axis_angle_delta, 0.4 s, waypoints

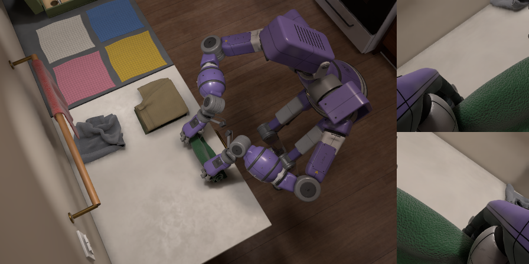R 558 -78 846, 1 3 -100, 100 1 1, 31, tips 16 23 124, 21 68 125, 4 69 126, -12 64 122. L 557 87 847, 1 -4 -100, -100 0 -1, 27, tips 15 -25 125, 21 -67 125, 4 -68 125, -13 -62 122. Base. Camera 865 578 2415, -20 -39 -90, -89 46 0

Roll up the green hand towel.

right position: 1.4 1.8 3.0; rotation: 0.02 -1.00 0.00 6.8; gripper: 2.8; thumb: 0.0 0.2 0.0; index: 0.0 -0.2 -0.1; middle: 0.0 0.0 0.0; ring: 0.0 0.0 0.0
left position: 1.3 1.8 2.9; rotation: 0.04 -1.00 0.00 6.4; gripper: 2.6; thumb: 0.0 -0.1 0.0; index: 0.0 0.0 0.0; middle: 0.0 0.1 0.0; ring: 0.0 0.0 0.0
base: 0.0 0.0 0.0
